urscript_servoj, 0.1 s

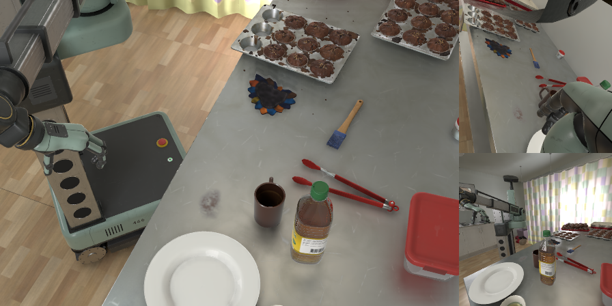R joints 113 102 207 125 37 -114 -101, -126 -642 1150, 0 0 -100, 100 0 0, 91, tips 15 -12 123, 19 105 124, 4 83 122, -13 89 122. Torso joints 686. Camera -101 -1390 2045, 24 56 -79, 92 -40 -1
servoj([1.9804, 1.7867, 0.207, 0.125, 0.6488, -1.9886, -1.7706])
rq_move(13)
set_thumb([0.015, -0.012, 0.123])
set_index([0.019, 0.105, 0.124])
set_middle([0.004, 0.083, 0.122])
set_ring([-0.013, 0.089, 0.122])
set_torso([0.686])

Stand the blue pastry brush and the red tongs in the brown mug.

rq_move(67)
set_index([0.016, 0.106, 0.124])
set_middle([0.006, 0.043, 0.079])
set_ring([-0.010, 0.040, 0.070])
